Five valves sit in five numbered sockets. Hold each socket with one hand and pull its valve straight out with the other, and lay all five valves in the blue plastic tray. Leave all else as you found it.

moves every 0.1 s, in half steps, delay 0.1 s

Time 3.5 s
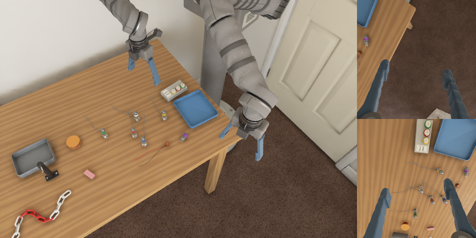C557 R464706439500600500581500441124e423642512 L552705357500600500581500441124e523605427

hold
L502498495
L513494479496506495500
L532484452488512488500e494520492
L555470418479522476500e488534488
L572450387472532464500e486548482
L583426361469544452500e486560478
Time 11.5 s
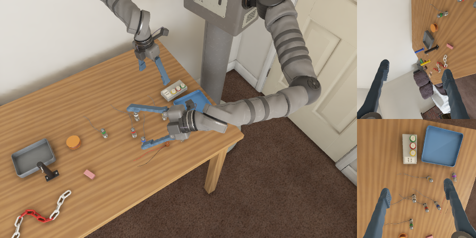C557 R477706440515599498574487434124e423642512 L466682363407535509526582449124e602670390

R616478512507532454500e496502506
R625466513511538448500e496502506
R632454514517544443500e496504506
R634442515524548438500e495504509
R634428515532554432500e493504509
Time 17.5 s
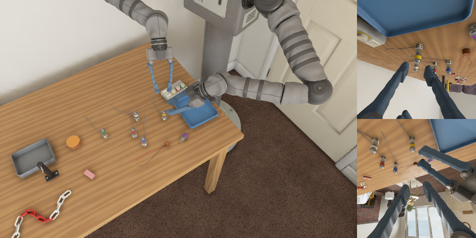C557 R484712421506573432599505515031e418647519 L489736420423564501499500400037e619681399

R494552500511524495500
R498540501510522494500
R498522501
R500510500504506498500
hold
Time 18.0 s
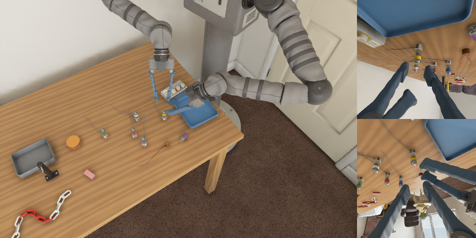C557 R483723421500578438600500499031e421652514 L489736420424564501499500400037e619681399

hold
hold
R499514498 L494514500
R500532496 L485528500
R500550494 L478542499
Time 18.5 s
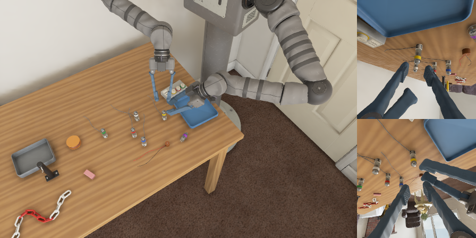C557 R483724421499579438600500499031e422652514 L489737420424564501499500400037e618681399

R499560492 L473546498
R501564491 L474548500
R501564491e511544495 L474548500
R500558494e509538496 L478542500
R500552496e508534499 L482536499
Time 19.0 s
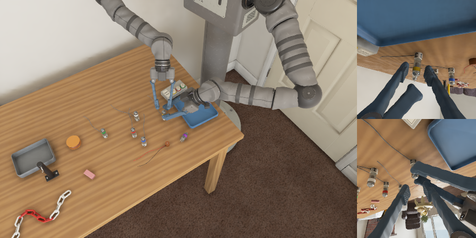C557 R483736419499579439600500499031e423662513 L483747420424564501499500400037e613688400

R498538496e506526500 L487526499
R501526497 L490518502
R500514500 L494510500
R500508500
hold
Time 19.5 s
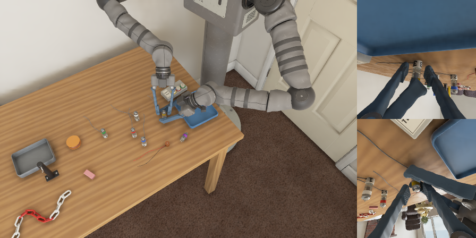C557 R483745418499579438600500499031e425667512 L480752420424564501499500400037e609692401

hold
hold
R500498500500500500469 L500500500500500500463
hold
hold
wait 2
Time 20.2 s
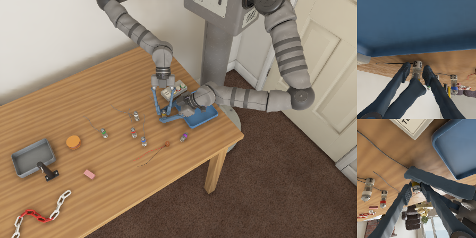C557 R483745418499579438600500499018e425668512 L480753420424564501499500400020e609692401

hold
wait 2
R500494500
R500488500
R500482500
R500476500
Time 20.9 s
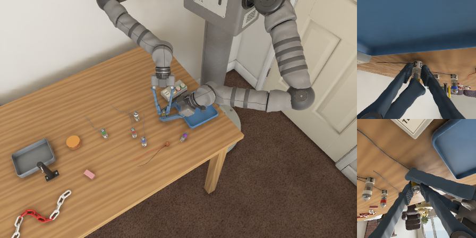C557 R483744418499579439600500499017e425667512 L480752420423564501499500400019e609692401

R502470499
R502462499
R502454499
R499462503
R499478503
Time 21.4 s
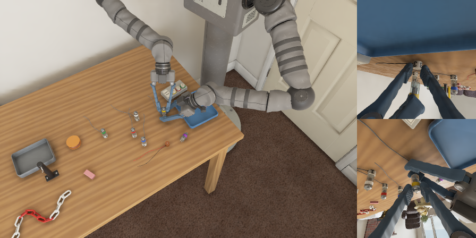C557 R483737418499579438600500499017e424663512 L480753420423564501499500400019e609692401

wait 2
R500500500
hold
R500496500501502497500 L500500500500500500519
R498478505510512492500
R495456513517522484500
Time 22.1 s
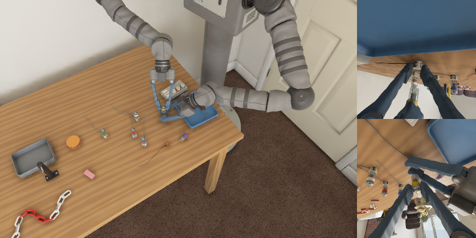C557 R483735418499579439600500499017e423661512 L480753420424564501499500400019e609692401

R493428520525532477500e497420493
R494408526529538471500e498402496
R501392532531540470500
R511386537533540469500
R530388540533540469500
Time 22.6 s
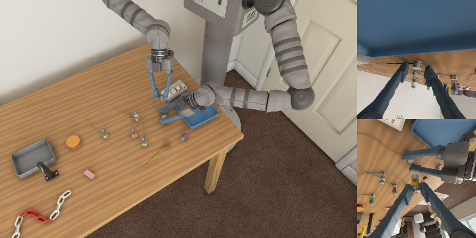C557 R481719423501588452595485474017e423645512 L480753420424564501499500400038e609692401

R552402541533542469500 L502498499500502500500
R581446538533542469500 L508488499500508500500
R600496532533542469500 L514478496500514500500
R605544523532540467500 L524464490500518500500
R598572515530542468500 L532452484500522500500
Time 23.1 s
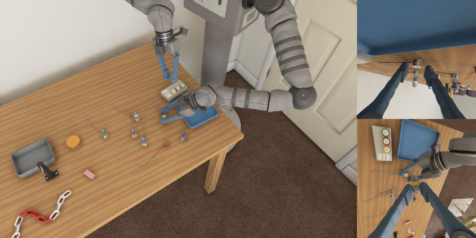C557 R494703431511596473576474441017e429627507 L481751420424564504495500400038e610689400

R586592509530542468500 L545442468500522500500
R576602505530542468500 L556436453500522500500
R566606503528540469500 L561438440500522500500
R557608502528540469500 L561442433502520499500
R548608501528540469500 L560446427502520499500
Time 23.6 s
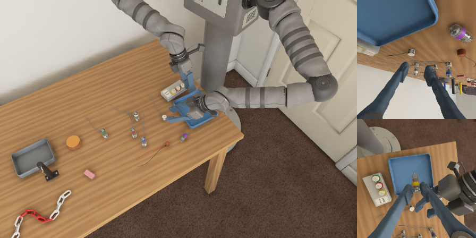C557 R514722433529595490546477414017e436640496 L492739412425565516479499402038e619670395

R541608500528540469500 L560450425503522501500
R532598499528540469500 L556456427501524502500
R523584499527540471500 L550466433501524502500
R513566499524536475500 L540480446501522502500
R508550499518528481500 L529492462500522500500
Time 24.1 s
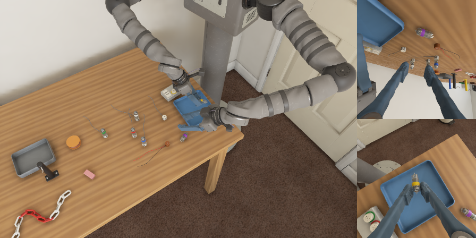C557 R523745433549587499513491401017e439662495 L505729396429565528463500407038e628661398

R504534498512518486500 L517498478
R502522499506508493510 L507500491500508500500
hold
R502504499
L500500500
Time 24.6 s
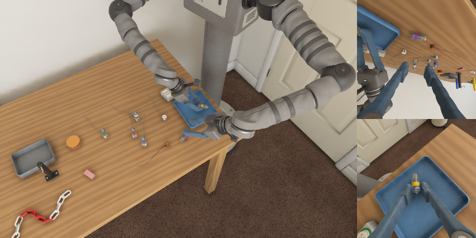C557 R524753433557582500499500400017e439671497 L509728391432564535454500411038e628662397

hold
hold
R496488500497498503500
R491476499495494509504
R480458498488486518500
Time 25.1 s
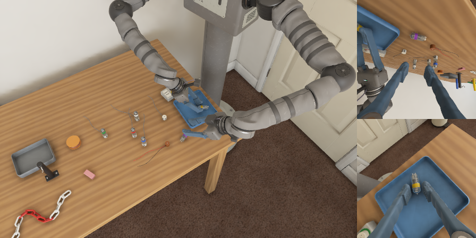C557 R524752433557582500500500400027e439671497 L509728391432564535454500411038e627662397

R468446496484478529500
R447436492480470535500
R430432488478468540500 L496500502
R413434484476466541500 L480502510
R404438484477466542500 L460506519e473504487
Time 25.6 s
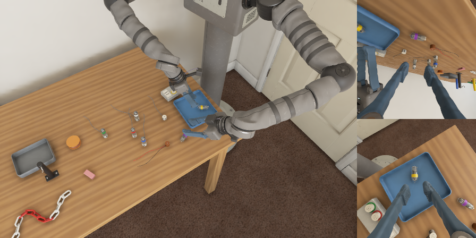C557 R515740432539592496518488402031e438654495 L509728391432564535454500411038e627662397

R399446482477466542500 L439510530
R396452481477466542500 L423514539
R395458481477466542500 L411516546
R392464480477466542500 L402516550
R389468479475466543500 L398516551
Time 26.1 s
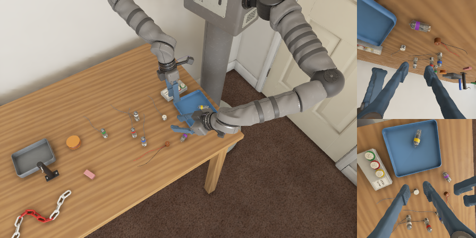C557 R492728428510598484548481414031e434638498 L495730397432564536454500411038e617665393

R389472479475466543500 L396518552e407518480
R387476478475466543500 L395516550e404514484
R389482479475466543500 L397516550e402512489
R398490480475466543500 L407516548e408512493
R410498481476466541500 L416514542
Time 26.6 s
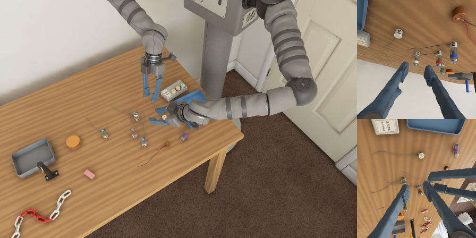C557 R467722423485592465574487434031e428632507 L472734409432564536453500411038e596670390

R428504484479470537500 L434512534
R445510488481476532500 L449506524
R471508493487484521500 L471504514
hold
hold
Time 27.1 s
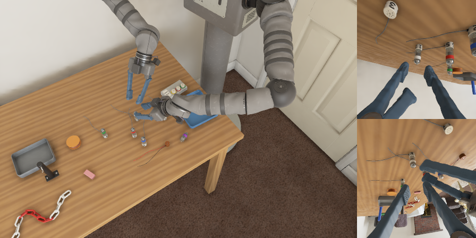C557 R452723420472580446588499453031e422637514 L458736416432564535454500411038e582672390

hold
R499516498 L494514502
R498532496 L487528505
R498550494 L480542510
R497558493 L476546510
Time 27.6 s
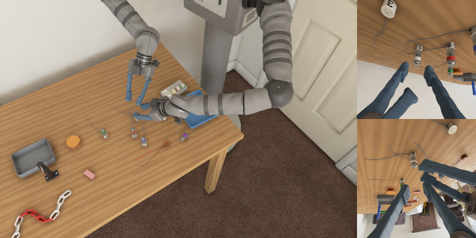C557 R452726419472579446589500454031e422639514 L456738417432564535454500411038e581673390

R497564493 L477550512
R495566493 L476548510
R496560495 L480542510
R498552496 L482534510
R498538496 L487526505
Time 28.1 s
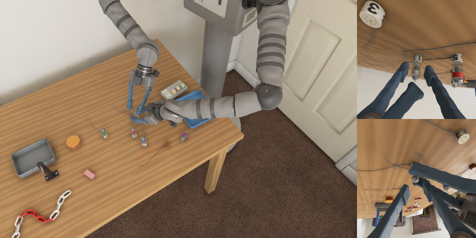C557 R451739418472579446589500454031e423650511 L451749419432564536454500411038e575680393

R499526498 L491518504
R499514498
hold
L500502500
hold
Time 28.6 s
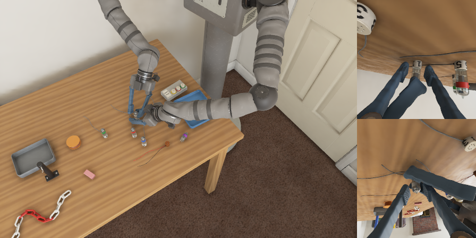C557 R451745417472579446589500454031e424654511 L449752420432564535454500411038e572683394

hold
R500500500500500500469 L500500500500500500463
hold
hold
hold
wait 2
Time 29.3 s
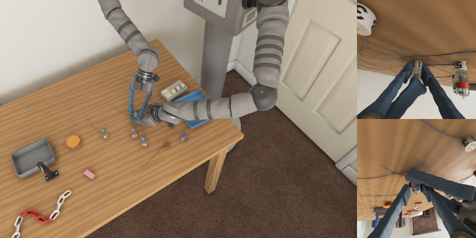C557 R451745417472579446589500454018e424654511 L449753420432564535454500411019e572683394

hold
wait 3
R500494500e501490497
R500488500e499484498
R500480500
R500476500
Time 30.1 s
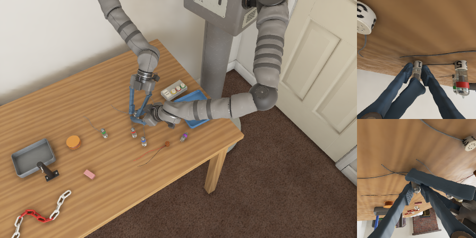C557 R451745417471579446589500454017e424653511 L449752420432564535454500411018e572683394

R502468499
R502460499
R502452499
R501456502
R498474501
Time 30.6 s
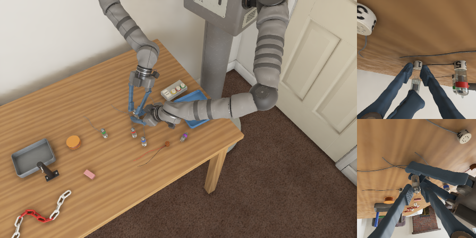C557 R451738417472579445589500454017e423649511 L449752420432564535454500411018e572683394

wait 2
R500500500
hold
R503498501499502498500 L500500500500500500519
R509482505505508491500
R519464509511516480500
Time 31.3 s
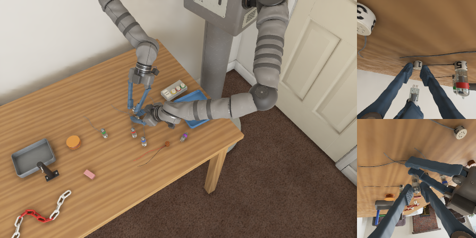C557 R451735417472579446589500454017e423647512 L449753420432564535454500411018e572683394

R539450516518524471500e514440486
R561446526524530464500
R586454535525532461500
R605466543526532459500
R614486545526532459500
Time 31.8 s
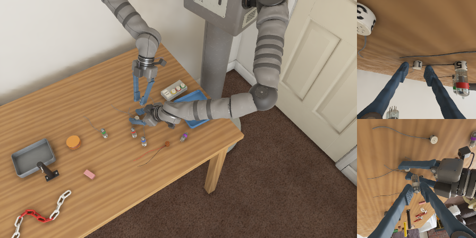C557 R461725421481590460577489438017e425636509 L449753420432564535454500411038e572683394

R617500546526532459500 L502498499500498500500e498490496
R618516548525534457500 L507490495500488500500
R615526547525534457500 L511478489500478500500
R615538547525534457500 L521466478500472500500
R612546544526532459500 L530456468500470500500
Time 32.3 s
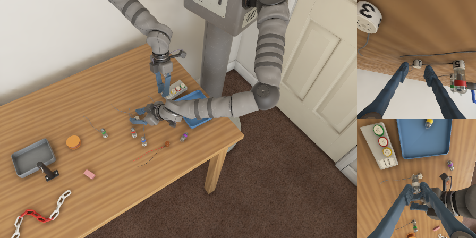C557 R486725432504598480554481418017e430634503 L450751419430564531460500409038e573679393

R607554542526532459500 L544450449502468499500
R601562538524532459500 L552446437502468499500
R590568534523534458500 L558450421500468500500
R580570530523534458500 L560456416500470500500
R562566524522532460500 L561464412500468500500
